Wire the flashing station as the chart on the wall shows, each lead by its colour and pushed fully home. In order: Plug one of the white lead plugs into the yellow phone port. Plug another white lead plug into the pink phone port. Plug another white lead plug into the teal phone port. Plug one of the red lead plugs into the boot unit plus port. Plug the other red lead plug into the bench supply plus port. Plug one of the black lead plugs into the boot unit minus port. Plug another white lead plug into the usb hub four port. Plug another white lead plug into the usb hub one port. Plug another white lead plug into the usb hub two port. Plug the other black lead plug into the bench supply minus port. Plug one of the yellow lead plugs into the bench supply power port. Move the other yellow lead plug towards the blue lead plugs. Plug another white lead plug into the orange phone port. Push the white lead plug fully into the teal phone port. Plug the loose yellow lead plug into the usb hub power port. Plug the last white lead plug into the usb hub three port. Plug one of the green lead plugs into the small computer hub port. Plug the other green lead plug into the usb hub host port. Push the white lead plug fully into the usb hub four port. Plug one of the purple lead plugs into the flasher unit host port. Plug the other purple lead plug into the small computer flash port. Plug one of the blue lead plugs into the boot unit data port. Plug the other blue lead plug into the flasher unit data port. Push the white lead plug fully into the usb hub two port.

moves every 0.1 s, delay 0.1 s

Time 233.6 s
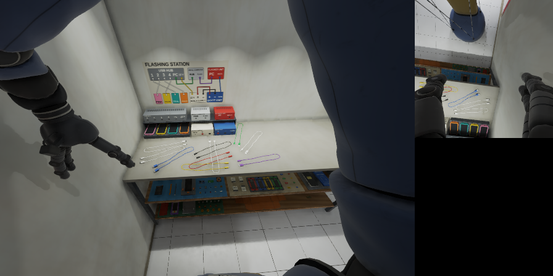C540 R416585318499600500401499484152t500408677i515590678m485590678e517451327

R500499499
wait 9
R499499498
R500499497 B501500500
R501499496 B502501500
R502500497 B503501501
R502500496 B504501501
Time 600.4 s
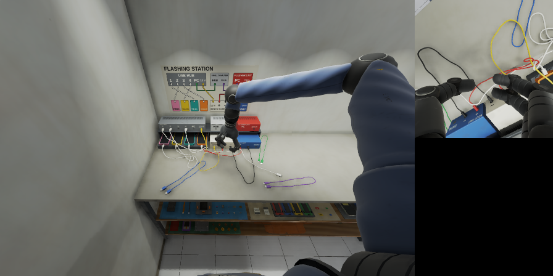C540 R534655406499600500425499566031t500472659i515526660m485526660e625530361

R551506483500530499500e545513471
R551506483500530499500e542513470
R551506483499530499500e541511468
R550505483500530499500e538511467
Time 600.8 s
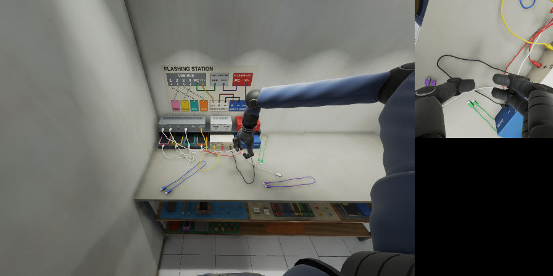C540 R557658399499600501463499593031t500472659i515526660m485526660e645534348

R550506483500531499500e537512465
R550507483500530500500e537513462
R550511483500528500500e534515462
R548516484500526499500e528516466
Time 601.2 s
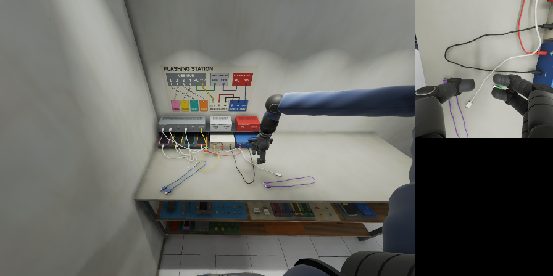C540 R580661392499600501509499600031t500472659i515526660m485526660e662539332

R544522485499524499500e525516469
R537523487499520499500e520520474
R530522489500515499500e516516478
R523518491501510499500e511513483
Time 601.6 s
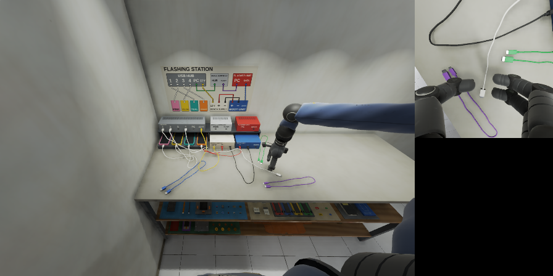C540 R599670386500600500544500590031t500472659i515526660m485526660e673546318

R516512494501507500500e508508487
R509507496500505500500
hold
hold
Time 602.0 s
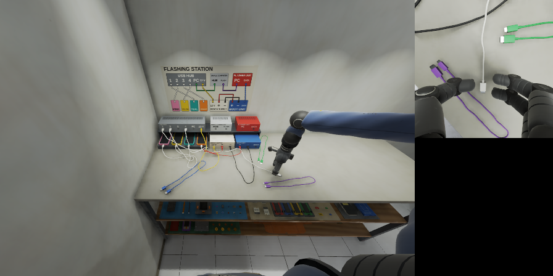C540 R607677384500600500555500584031t500472659i515526660m485526660e677550313

R499498499
hold
R500500498500499500500t500503500i500499500m500499500
R501502497500498500500t500506499i500497499m500496499
R501503497500497500500t500502500i500499500m500499500
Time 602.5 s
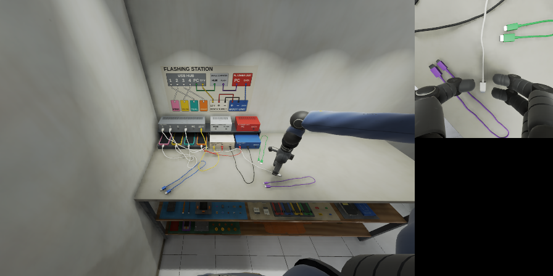C540 R608677384500600500555500584030t500473659i515526660m485526660e677550313

R501503498500497500500t500504498i500497498m500497498
R501503498500498500500t500501500i500498500m500497500
R501503497501498500500t500501499m500498499
R501503497501497499500t500504498i500496499m500495499
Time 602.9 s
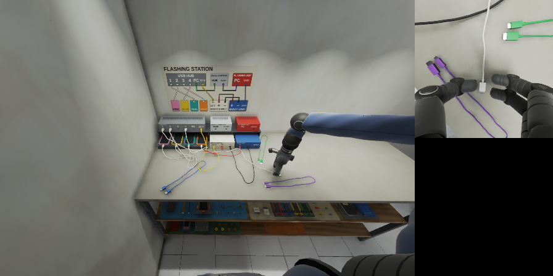C540 R608679383500600500551500586023t500477657i515523659m485523659e677551312

R501503497500497499500t500500501i500499500m500499500
R500503498500498500500t500503499i500497499m500497499
R500503499t500498502i500501501m500502501
R500504499500499500500
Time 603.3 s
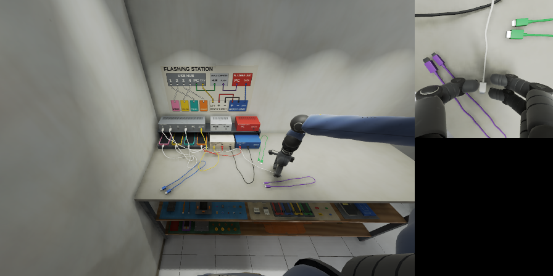C540 R609682382500600500548499588018t500479657i515520659m485520659e677551312

R500504498
R500504498
R500503499
R499503499
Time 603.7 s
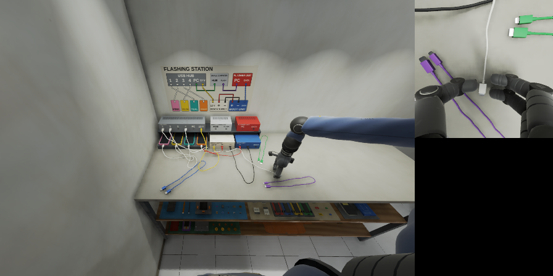C540 R610684382500600500547500588021t500478659i515521660m485522660e677552312

R499504499
R499503499
R499501499
hold
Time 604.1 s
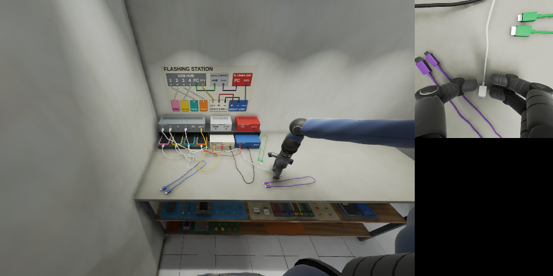C540 R609686382500600500547500588021t500478659i515521660m485522660e677553313

R499500499
hold
R499500499
hold
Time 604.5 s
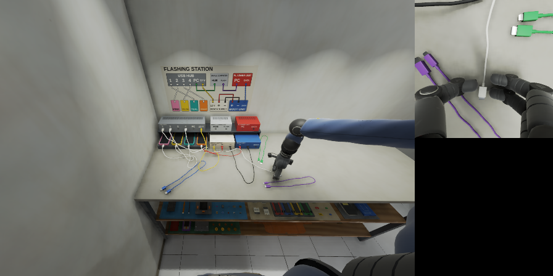C540 R609687382500600500547500588021t500478659i515521660m485522660e677553313

R500500499
R500500499
R499500499
R499498499t500499500
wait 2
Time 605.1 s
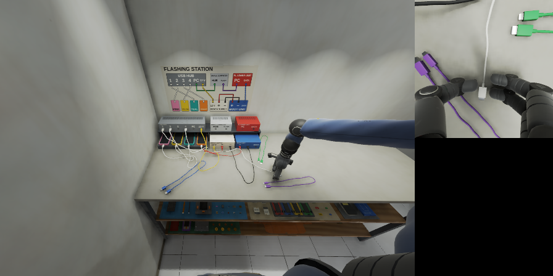C540 R610687382500600500547500588022t500477658i515521660m485522660e677553313

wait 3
R499499498500499500500
Rt500504500i500496500m500496500
Rt500505500
R499498499i500495500m500496500
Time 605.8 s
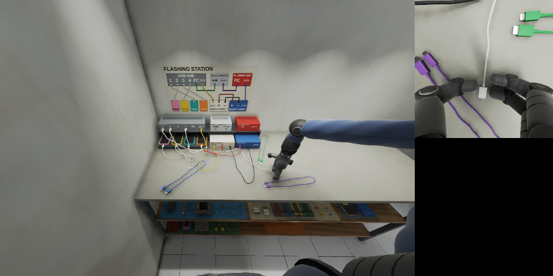C540 R609687382500600500546500589020t500478658i515521660m485521660e677553313

Rt500503500i500496500m500496500
Rt500503500i500496500m500496500
Rt500503500i500496500m500496500
Rt500500501i500496500m500499500
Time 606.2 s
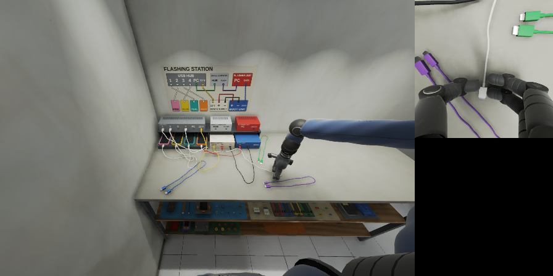C540 R609687382500600500546500589010t500483658i515515660m485516660e677553313

Rt500498500i500496500m500501500
Ri500495500
Ri500495500
Ri500495500
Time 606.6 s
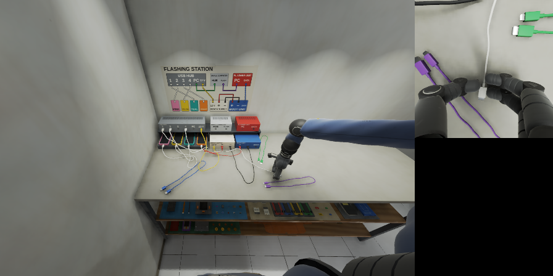C540 R609687382500600500546500589009t500482659i515510660m485516660e677553313

Ri500495500
Ri500495500
Rt500504499i500499499m500497499
Rt500507497i500498498m500495498
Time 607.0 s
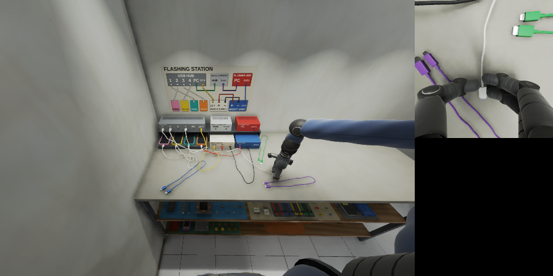C540 R609687382500600500546500589006t500481659i515505660m485516660e677553313

Rt500506498i500499499m500496499
Ri500498499m500496499
Rt500505498
Rm500495498
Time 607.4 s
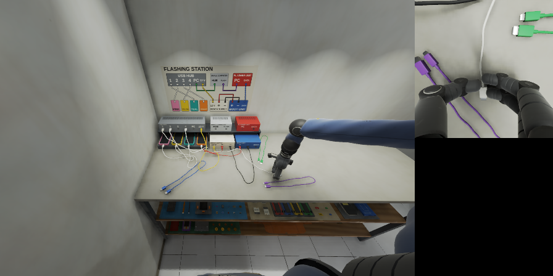C540 R609687382500600500546500589004t500483659i515505660m485516660e677553313

Rt500506497i500497498
hold
hold
Ri500497499
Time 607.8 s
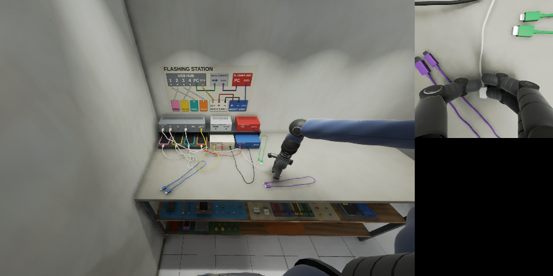C540 R609687382500600500546500589003t500484659i515504659m485515660e677553313

Rt500502499i500499500m500497499
hold
hold
R499494499
R499484498
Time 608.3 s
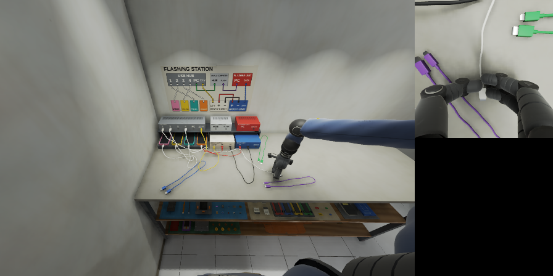C540 R609687382500600500546500589000t500486658i515503659m485514660e677553313

R494474498500497500500t500503499m500497499
R485466498501493500500i500498499m500497499
R472464498501489499500t500504498i500497499m500496499
R460466496501484499500t500504498e490487517
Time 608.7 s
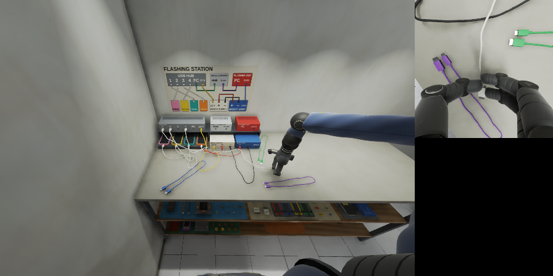C540 R605675382500600502540499592000t500486658i515503659m485513659e678551311

R452468497501481499500t500505497i500496498m500495498e485485524
R451469496501480499500t500506497e482485526
R451469496501480500500i500496498e480486526
R450470497501480500500t500507497m500494498e479486527
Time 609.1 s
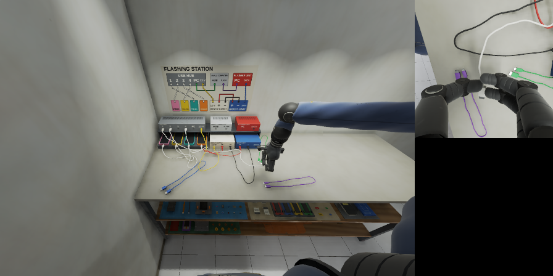C540 R585662380500600504512496599000t500486658i515503659m485513660e672544321

R449474498501479500500t500507496i500495497m500493497e475486530
R446479501502480500500t500508496e472488532
R444485503502481501500t500508495i500494497m500492496e468489533
R443491505501481501500t500506497i500496498m500494497e465492534
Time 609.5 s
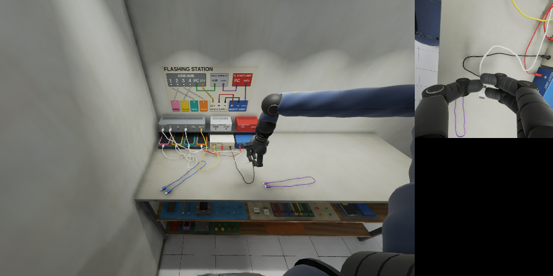C540 R562652381499600507481493598000t500487659i515502659m485513660e660538335

R443492507501481501500t500505497e464494533
R444493507501481501500m500495498e464495531
R444493507501481502500i500497498e461494529
R443493507502481502500
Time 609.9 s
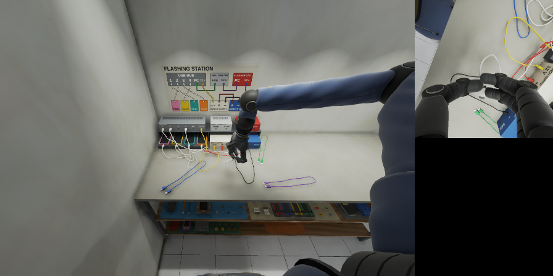C540 R538649384496600507454492588000t500487659i515502660m485513661e642533350

R443493507502482502500
R443494507502482502500e459498524
R443494507501481502500e458496522
R443493507501481502500t500506497i500496498m500494497e458498520
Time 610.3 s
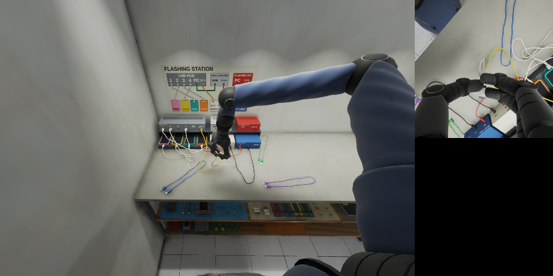C540 R513647387492599508431489571000t500487659i515502660m485513661e623531363

R444493509501482502500t500505497i500497498m500495497e460499518
R445494513502483502500e458500517
R446496518502483502500t500506497i500496498m500494497e459500515
R448497523501484502500t500507496i500495497m500493497
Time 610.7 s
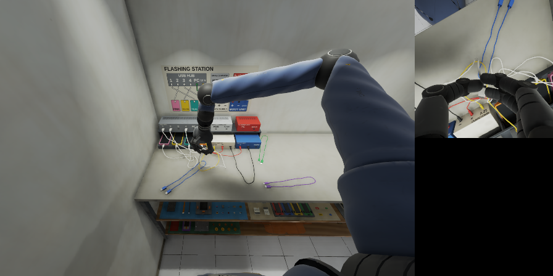C540 R488645393488599506414486550000t500487659i515502660m485513661e603529371

R450497529501486502500t500508495
R453498534501487502500t500509495i500494497m500492496
R454498536501487502500t500510494i500493496m500491495e454503509
R454498536501487502500m500490495e453500507
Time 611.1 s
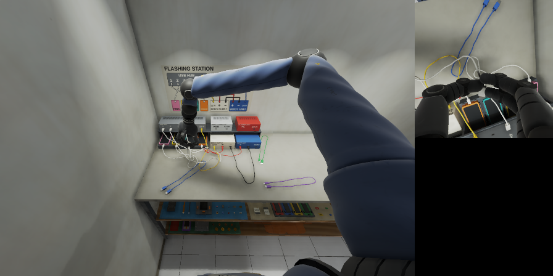C540 R467645406485599503406485530000t500487659i515502660m485513661e583530377

R457500538501488502500e452504506
R462504543501490501500e453507504
R471508545502493501500e456511503
R481511544502496501500e463514502
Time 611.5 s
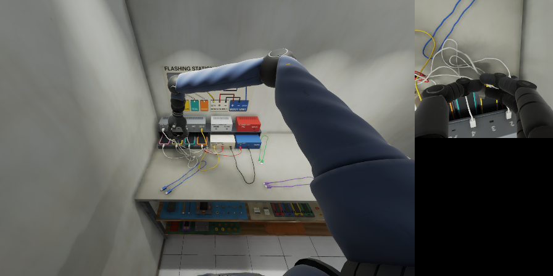C540 R449646424483599500402483513000t500487659i515501660m485513661e561530379

R490512539501498501500e472514501
R496511532
R499509524
R499506515
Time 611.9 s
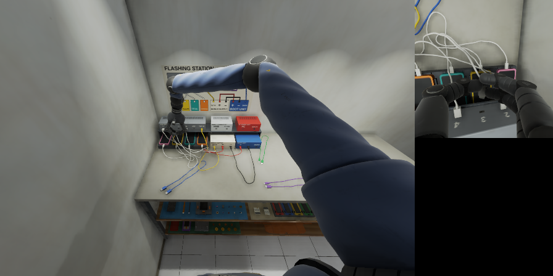C540 R445651440482598499402482509000t500487659i515501660m485513661e547535379

R500503508502500500500t500509495i500495497m500491496
R500500503t500508495i500496497m500492496
Rt500505497i500498498m500494497
hold
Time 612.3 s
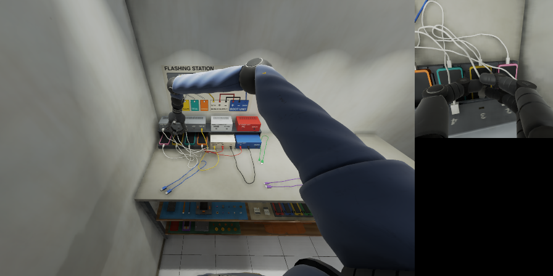C540 R445653444482598500402482509000t500487659i515501660m485513661e544537379

hold
hold
R499500501502499495500
R499500503503497489500
R497500503504497486500t500506497
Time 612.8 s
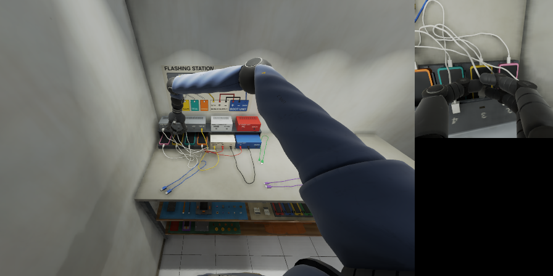C540 R445653445485599502402485508000t500487659i515502659m485513661e541536379

R498500504505497486500t500507496i500496498m500493496
R499501504506497485500t500508495m500492496
R500500504506497485500t500509495i500495497
R499500503505498487500t500510494i500494496m500491495
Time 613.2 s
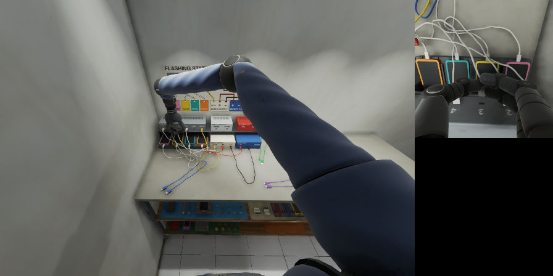C540 R446654447505600508400504503000t500487659i515501660m485513661e523534375

R499499503505498490500m500490495
R499499501503499493500t500510493
Rt500509494m500491495
Rt500506496i500497498m500493496
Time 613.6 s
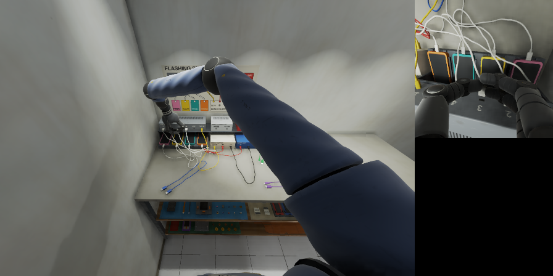C540 R446655449519597514402519501000t500487659i515501660m485513661e510534371

Rt500505497i500498499m500494497
R500499499
R500499502
R500500505
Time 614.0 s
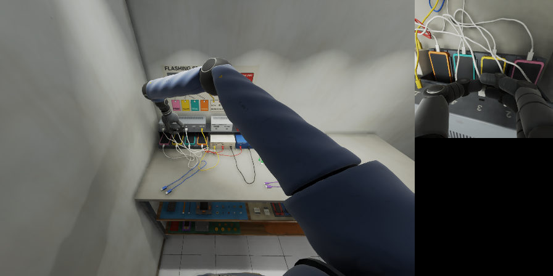C540 R446655449519597514402519501000t500487660i515502660m485513661e509535370

R500500504
R499501502
R499500501
R500500501t500506496i500497498
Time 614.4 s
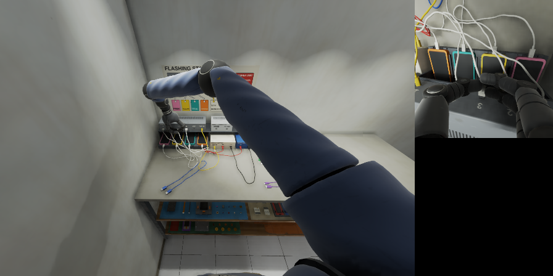C540 R446655451519597514402519501000t500487660i515502660m485513661e507536370

Rm500493497
R500499501t500507495i500496497m500493496
Rt500508495i500495497m500492496
Rt500509494i500495496m500491495
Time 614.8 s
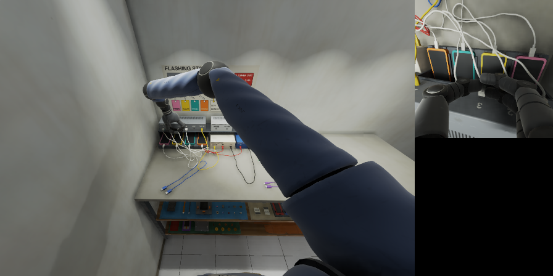C540 R446655452519597514402520501000t500487660i515501660m485513661e507537370

Rt500510494i500494496m500490495
Rt500511493
hold
R500499501m500490494
R500499503
R500499504
R500499504
